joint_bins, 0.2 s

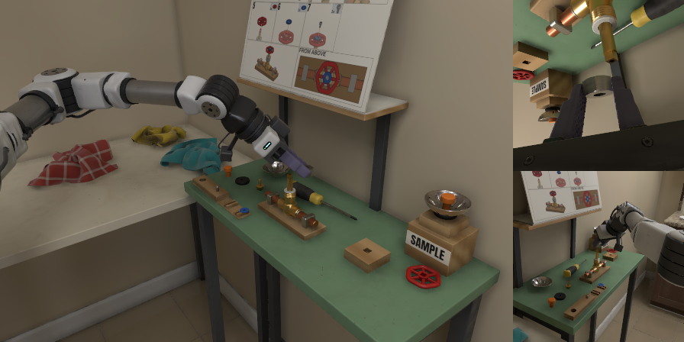R joints -47 94 88 118 111 52 -39, 777 -199 135, 52 -48 -71, 67 74 -1, 30. Torso joints 630. Camera 161 -648 485, 66 62 -42, 67 -74 -4

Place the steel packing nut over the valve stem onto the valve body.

115 130 130 139 134 127 119 0 128
